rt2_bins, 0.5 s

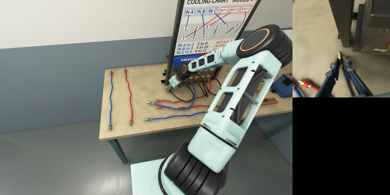R 595 -148 25, 37 17 -91, 41 -91 0, 15. Base. Head -9 50. Camera -4 123 690, 63 -10 -77, -16 -99 0

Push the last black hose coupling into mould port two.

0 121 125 159 128 128 124 255 128 128 128 128 128
